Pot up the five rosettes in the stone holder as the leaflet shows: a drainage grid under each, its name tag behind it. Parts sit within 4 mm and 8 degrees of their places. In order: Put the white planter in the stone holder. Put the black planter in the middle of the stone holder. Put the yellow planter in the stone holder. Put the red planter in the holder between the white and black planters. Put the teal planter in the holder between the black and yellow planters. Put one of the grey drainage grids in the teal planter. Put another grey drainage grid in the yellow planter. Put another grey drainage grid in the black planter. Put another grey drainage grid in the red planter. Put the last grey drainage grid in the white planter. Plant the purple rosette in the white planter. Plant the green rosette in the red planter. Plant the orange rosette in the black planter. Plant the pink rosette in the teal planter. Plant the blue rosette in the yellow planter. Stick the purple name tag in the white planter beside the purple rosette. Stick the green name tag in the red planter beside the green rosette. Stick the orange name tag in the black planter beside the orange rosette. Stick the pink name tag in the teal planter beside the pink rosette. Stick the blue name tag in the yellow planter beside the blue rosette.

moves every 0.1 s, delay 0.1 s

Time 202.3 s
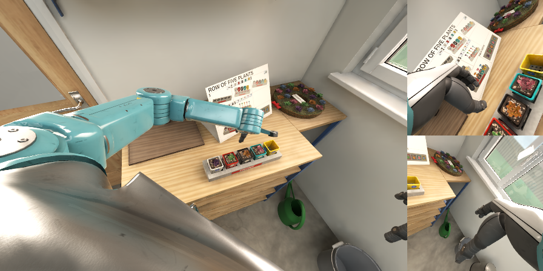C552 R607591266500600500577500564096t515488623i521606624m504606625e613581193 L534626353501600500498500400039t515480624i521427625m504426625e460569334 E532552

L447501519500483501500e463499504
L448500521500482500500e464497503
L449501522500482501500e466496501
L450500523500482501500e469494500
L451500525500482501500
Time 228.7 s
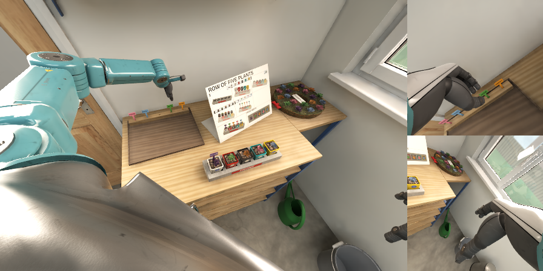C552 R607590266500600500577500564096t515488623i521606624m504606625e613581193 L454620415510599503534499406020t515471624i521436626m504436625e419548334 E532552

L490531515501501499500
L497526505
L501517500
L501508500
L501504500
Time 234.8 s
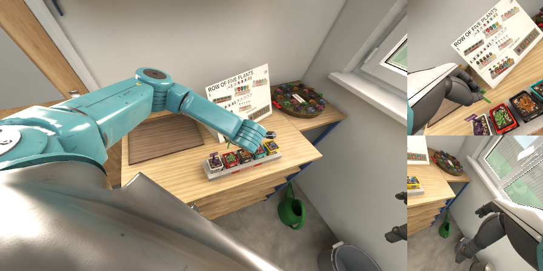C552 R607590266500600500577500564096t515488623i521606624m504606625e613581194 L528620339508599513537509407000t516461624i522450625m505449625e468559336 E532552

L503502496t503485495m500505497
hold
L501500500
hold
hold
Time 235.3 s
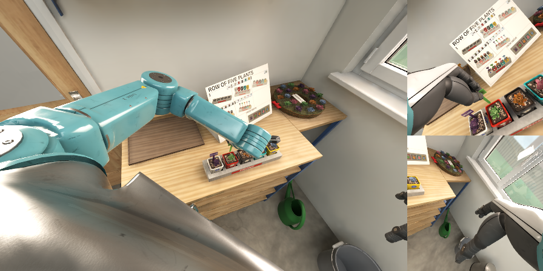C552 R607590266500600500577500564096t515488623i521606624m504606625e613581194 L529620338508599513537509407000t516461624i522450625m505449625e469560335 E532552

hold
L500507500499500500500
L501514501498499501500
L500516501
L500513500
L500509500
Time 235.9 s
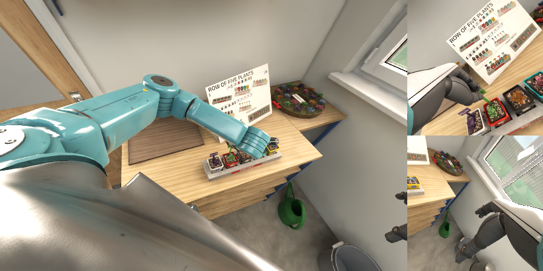C552 R607590266500600500577500564096t515488623i521606624m504606625e613581194 L529626338507599511538507408000t516461624i522450625m505449625e469563334 E532552

L500507500
L500506500
L500505500
L500503500
hold
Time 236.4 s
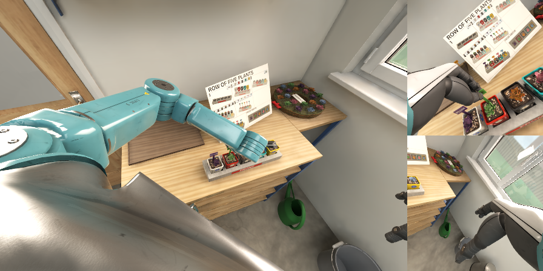C552 R607590266500600500577500564096t515488623i521606624m504606625e613581194 L529629338507599511538508408000t516461624i522450625m505449625e470565333 E532552

hold
L500506500
L500511500
L500511499e502502498
L500508500
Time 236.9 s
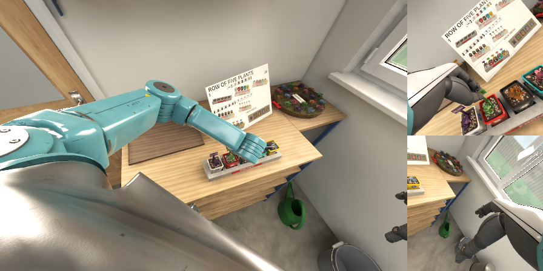C552 R607590266500600500577500564096t515488623i521606624m504606625e613581193 L529632338507599511538508408000t516461624i522450625m505449625e470566333 E532552

L500505500
hold
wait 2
Lt501492497i499505498m500503498
Lt500501500i500501500m500501500
Li500499500m500499500
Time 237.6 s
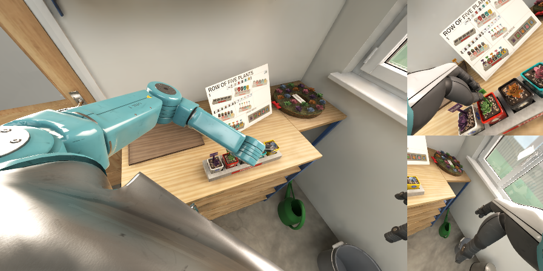C552 R607591266500600500577500564096t515488623i521606624m504606625e613581193 L529634338507599511538508408000t516462624i522449626m505448625e470566333 E532552

Lt500501500i500498500m500498500
Lt500501500i500498500m500497500
Lt500502500i500497500m500497500
Lt500508500i500489500m500491500
Lm500491500
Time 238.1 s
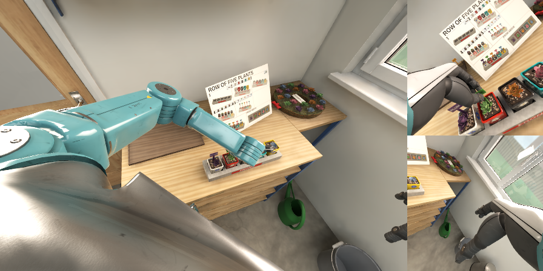C552 R607591266500600500577500564096t515488623i521606624m504606625e613581193 L529634338507599511538507408007t516465624i522444626m505443625e470566333 E532552

Li499492500
Lt499502500
Lm499499500
hold
L500492500
L500478500
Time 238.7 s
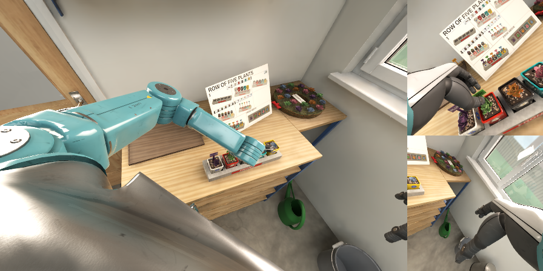C552 R607591266500600500577500564096t515488623i521606624m504606625e613581193 L529634338507599511538508408020t515471624i521436626m504436625e470566333 E532552

L495468507
L487466519501501499500
L479473530e470477514
L473485539501501499500e463479512
L470495543501501499500
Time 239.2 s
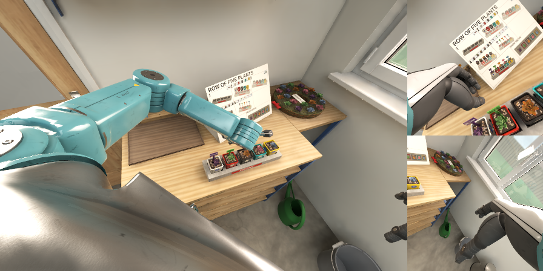C552 R607590266500600500577500564096t515488623i521606624m504606625e613581193 L522619347509599512537508407020t515471624i521436626m504436625e458556339 E532552

L468499544502500499500
L468500544502500499500
L468500544502501499500e464490500
L469500545502501498500e467490498
L469500544502501498500e471491497
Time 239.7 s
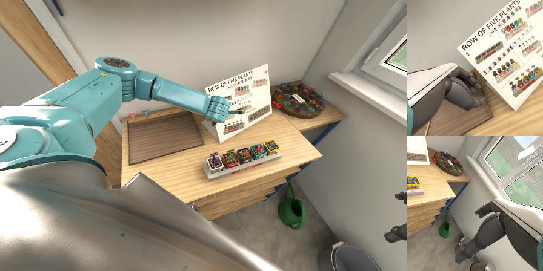C552 R607590266500600500577500564096t515488623i521606624m504606625e613581193 L506618371511598515535510407020t515471624i521436626m504436625e438551339 E532552

L468500544502501498500
L468500544
L468499544502501498500
L468500544
L469500544502500498500
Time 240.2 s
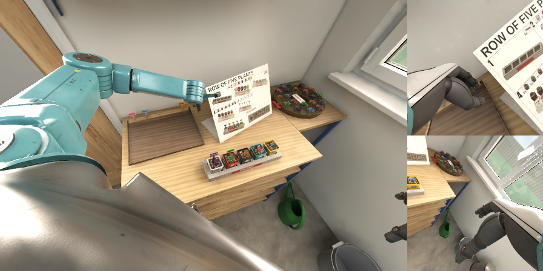C552 R607590266500600500577500564096t515488623i521606624m504606625e613581193 L489618395514598517534511407020t515471624i521436626m504436625e426549337 E532552

L469500544502501498500e493497498
L468501544502501499500e498497500
L469502544502501499500
L472510540502500498500
L477523533502500498500
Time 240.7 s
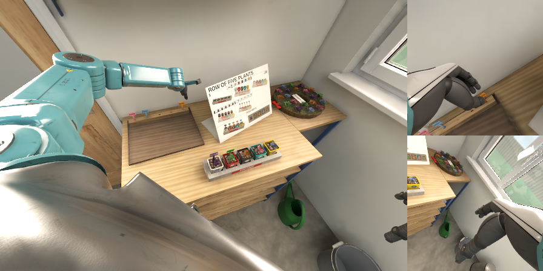C552 R607591266500600500577500564096t515488623i521606624m504606625e613581193 L472619419517597519533513407020t515471624i521436626m504436625e426550337 E532552

L485530522
L494529510
L500522502
L501513499501500500500
hold
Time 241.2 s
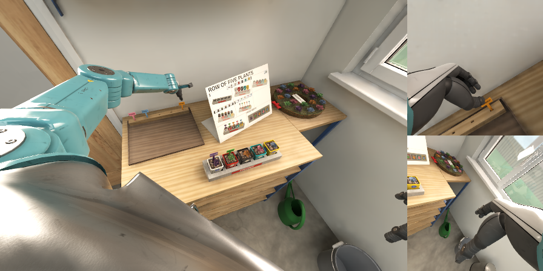C552 R607590266500600500577500564096t515488623i521606624m504606625e613581193 L467632426518596521533514407020t515471624i521436626m504436625e433557337 E532552

L501502500
L501501500
hold
hold
L500512500
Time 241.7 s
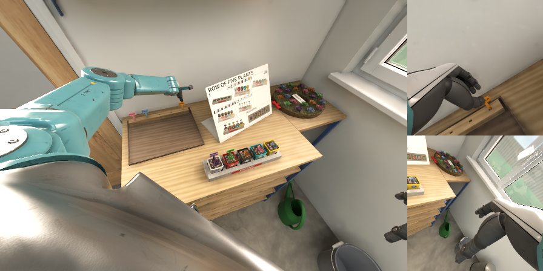C552 R607590266500600500577500564096t515488623i521606624m504606625e613581193 L467633426518596521533514407020t515471624i521436626m504436625e433558337 E532552

L500524501
L501525501
L501518500
L500509500
hold
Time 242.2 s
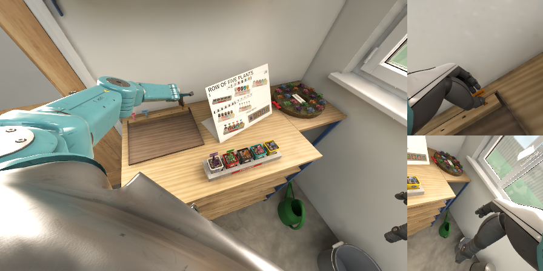C552 R607591266500600500577500564096t515488623i521606624m504606625e613581193 L467643426518596521533514407020t515471624i521436626m504436625e439565336 E532552

hold
L500500500t500497500i500503500m500503500
Lt500495500i500506500m500505500
Lt500495500
Lt500495500i500506500m500505500
Lt500495500i500506500m500505500
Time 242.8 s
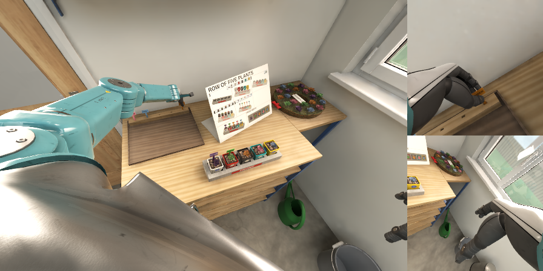C552 R607590266500600500577500564096t515488623i521606624m504606625e613581193 L467643427518596521533514407010t515466624i521442626m504441625e440565336 E532552

Lt500495500i500506500m500505500
Lt500495500i500506499m500505500
Lt500495500m500505500
Lt500497499m500501499
Lt501491496i499506497m501501498
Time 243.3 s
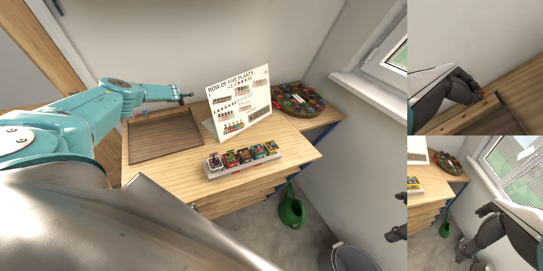C552 R607591266500600500577500564096t515488623i521606624m504606625e613581193 L467643427518596521533514407000t515461625i522448626m504448626e439565336 E532552

Lt501486494i499510496m501503498
Lt502485494i499510496m500504498
Lm500505498
hold
hold
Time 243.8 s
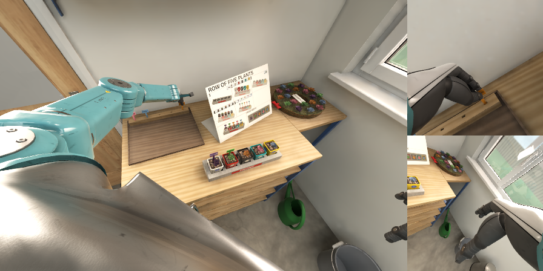C552 R607590266500600500577500564096t515488623i521606624m504606625e613581193 L467643427518596521533514407000t515460624i522449625m504447625e439565336 E532552

L500492500
L500483500e489485504
L500475500
L500470499499500500500
L504463493
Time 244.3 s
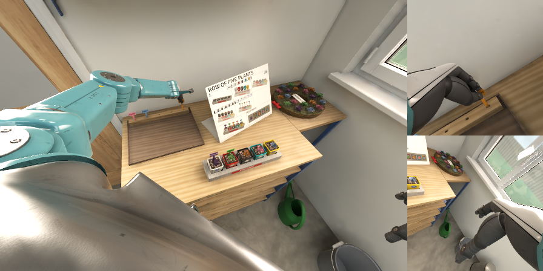C552 R607590266500600500577500564096t515488623i521606624m504606625e613581193 L467635426518596521533514407000t515460624i522449625m504447625e433557337 E532552

L509458484498500499500
L517466471
L525480460498499499500e483485497
L529492455
L529498453498499500500
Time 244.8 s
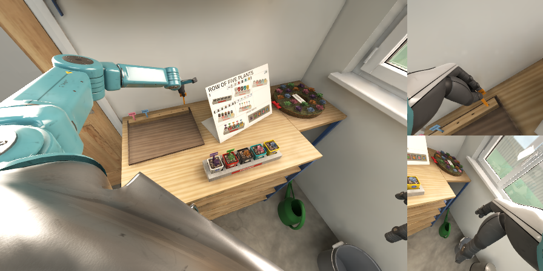C552 R607590266500600500577500564096t515488623i521606624m504606625e613581194 L475618413519596519534512407000t515460624i522449625m504447625e423548336 E532552

L530501453
L531501453498499499500
L533501454497499499500e512502504
L535501455e519502506
L537501458498499500500e524504507
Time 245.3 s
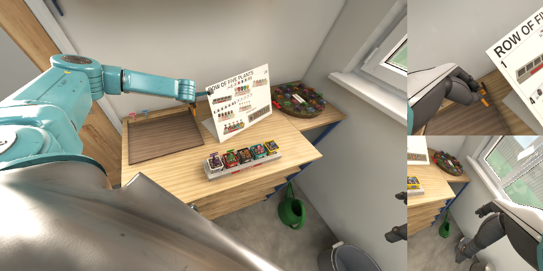C552 R607590266500600500577500564096t515488623i521606624m504606625e613581193 L492618388520597517536509407000t515460624i522449625m504447625e426550337 E532552

L538502459498499499500e529507507
L540501461498499499500e534507506
L542500463498499500500e538508505
L544500465498499500500e542509503
L544501466498499500500e544510500
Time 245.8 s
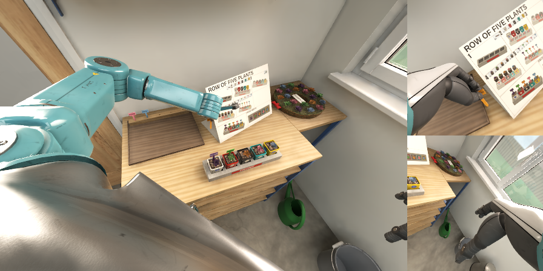C552 R607590266500600500577500564096t515488623i521606624m504606625e613581194 L513618367520597515538506408000t515460624i522449625m504447625e445554340 E532552

L545500468498500499500e546508497
L546500469498500499500e547507494
L546500470e547507491
L543501471499499500500e545507488
L534504477
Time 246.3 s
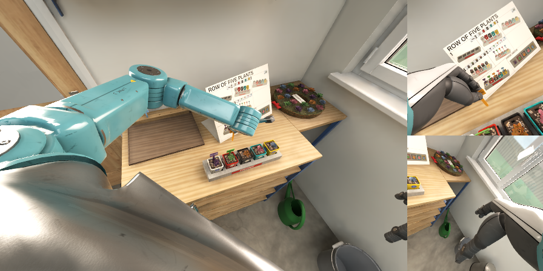C552 R607591266500600500577500564096t515488623i521606624m504606625e613581193 L537619350521597512539503408000t515460624i522449625m504447625e470558336 E532552

L522506485
L511505492
L505502497
hold
hold
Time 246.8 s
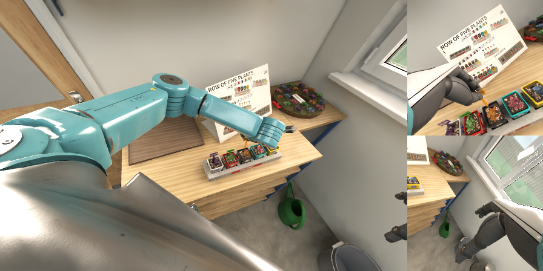C552 R607590266500600500577500564096t515488623i521606624m504606625e613581193 L546621344521597512540503408000t515460624i522449625m504447625e477560332 E532552

L500500499
hold
L500500500
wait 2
L501507500503500502500
L502513499505499503500
L502515499504499502500
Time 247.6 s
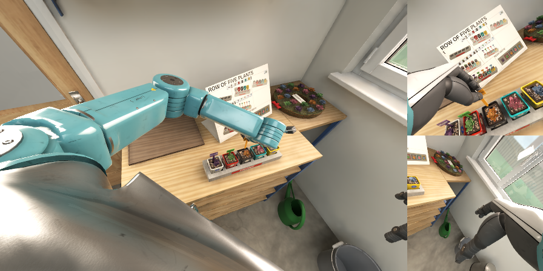C552 R607590266500600500577500564096t515488623i521606624m504606625e613581193 L546623344519597515539506408000t515460624i522449625m504447625e479562331 E532552

L501513500
L500510500
L500507500
L500505500
L500505500
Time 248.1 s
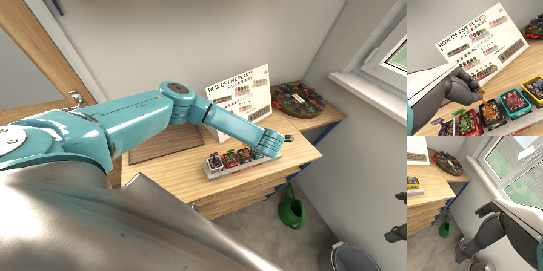C552 R607590266500600500577500564096t515488623i521606624m504606625e613581193 L546628344518597517540509409000t515460624i522449625m504447625e480564329 E532552

hold
hold
hold
L500506500
L500511500e503502498
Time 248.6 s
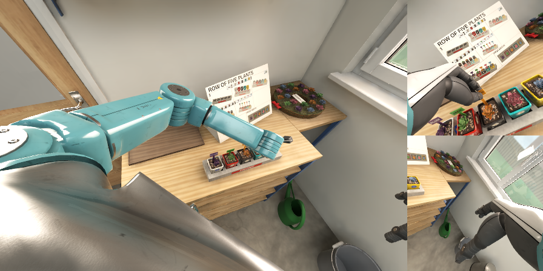C552 R607590266500600500577500564096t515488623i521606624m504606625e613581193 L546629344518597517540509409000t515460624i522449625m504447625e480565329 E532552

L500512500
L501508500
L500504500
hold
L499501500
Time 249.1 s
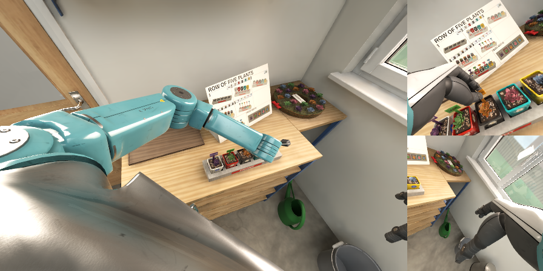C552 R607590266500600500577500564096t515488623i521606624m504606625e613581194 L546633344518597517540509409000t515460624i522449625m504447625e481566328 E532552

hold
L500500500
hold
Lt502493498i499505498m500502499
Lt500499500i500501500m500501500
Lt500501500i500499500m500499500
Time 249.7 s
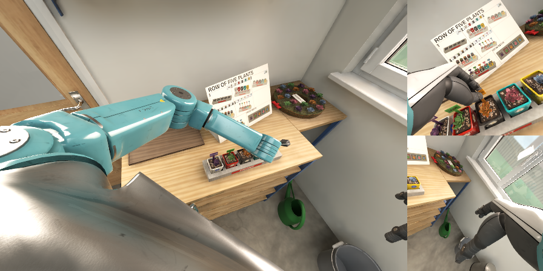C552 R607590266500600500577500564096t515488623i521606624m504606625e613581193 L546634344518597517540509409000t515460624i522449625m504447625e481566328 E532552

Lt500501500i500498500m500498500
Lt500502500i500498500m500497500
Lt500502500i500497500m500497500
Lt500508500i500490500m500492500
Li500490500m500492500
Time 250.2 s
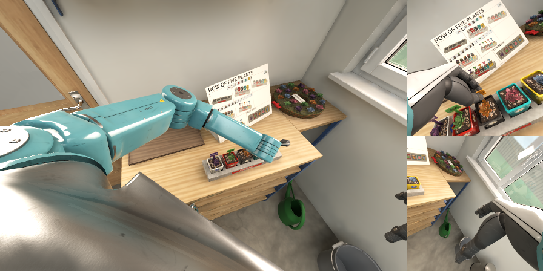C552 R607590266500600500577500564096t515488623i521606624m504606625e613581193 L546634344518597517540509409005t515464624i522445626m504443625e481566328 E532552

hold
hold
Lt500501500i499499500
hold
L500492500
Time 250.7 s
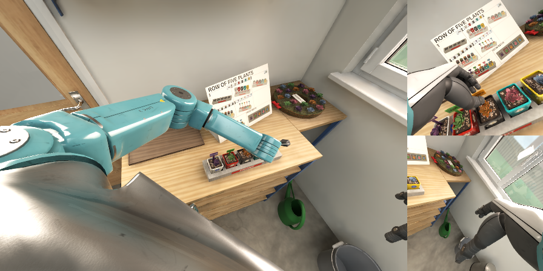C552 R607590266500600500577500564096t515488623i521606624m504606625e613581193 L546634344518597517540509409020t515470624i521436626m504436625e481566328 E532552

L500478500
L492468503
L478465509500501501500
L464473515499501501500e463480520
L454486519e454484518
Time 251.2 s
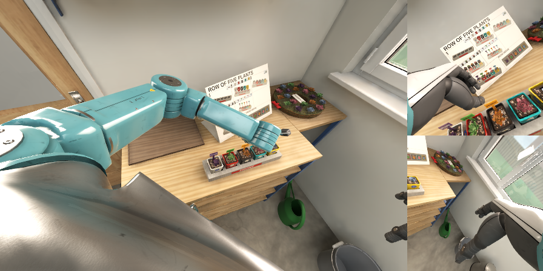C552 R607590266500600500577500564096t515488623i521606624m504606625e613581193 L538619347518597517539508408020t515470624i521436626m504436625e471559335 E532552

L449496521499501501500e449489514
L448499521498501501500e446490510
L449500521498501501500e447491505
L449500521499501501500e446490501
L449500521499501501500e447489497
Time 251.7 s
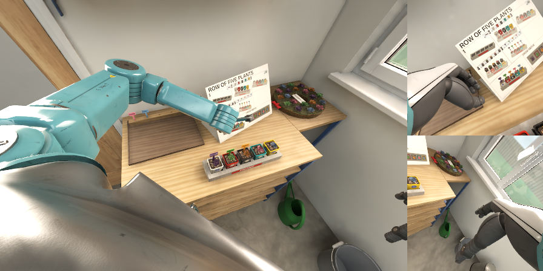C552 R607590266500600500577500564096t515488623i521606624m504606625e613581193 L510618358517598514537507407020t515470624i521436626m504436625e443553339 E532552

L448500521499501501500e447490492
L448500521498501501500e448489488
L448500521498501501500e451488485
L450500521499502501500
L451500520499502501500
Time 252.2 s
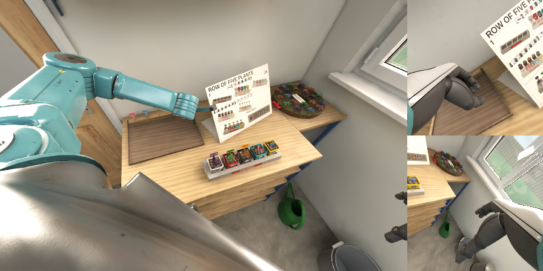C552 R607590266500600500577500564096t515488623i521606624m504606625e613581193 L483618369516598511535505406020t515470624i521436626m504436625e416547333 E532552

L461500516
L479500509
L494500503
hold
hold
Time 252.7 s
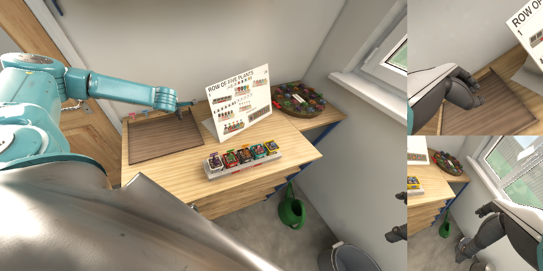C552 R607590266500600500577500564096t515488623i521606624m504606625e613581194 L472618374515598510534505406020t515470624i521436626m504436625e407546328 E532552

hold
hold
Le500504499
Le497511496
Le495515494
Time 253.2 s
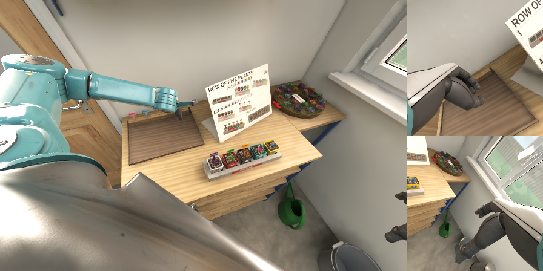C552 R607590266500600500577500564096t515488623i521606624m504606625e613581193 L472618374515598510534505406020t515470624i521436626m504436625e406548327 E532552

Le496515494
Le496514494
Le497515494
Le498516494
Le498516493
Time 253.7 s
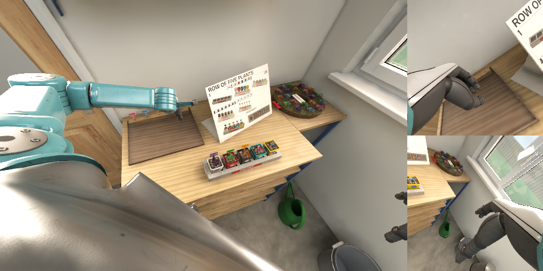C552 R607590266500600500577500564096t515488623i521606624m504606625e613581193 L472618374515598510534504406020t515470624i521436626m504436625e405556324 E532552

Le499517493
Le499518492
Le501520492
Le501521491
L500500500e502522490
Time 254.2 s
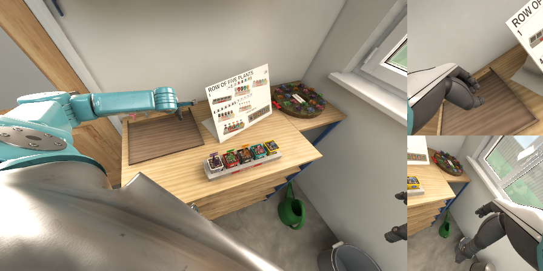C552 R607590266500600500577500564096t515488623i521606624m504606625e613581193 L472618374515598510534504406020t515470624i521436626m504436625e404566320 E532552

Le504525488
Le506528486
Le508530485
Le511531484
Le514532482
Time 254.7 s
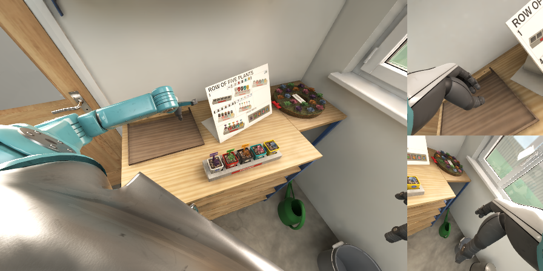C552 R607590266500600500577500564096t515488623i521606624m504606625e613581193 L472618374516598510534504406020t515470624i521436626m504436625e408580312 E532552

Le513525485
hold
hold
L479500509499501501500
L457500518
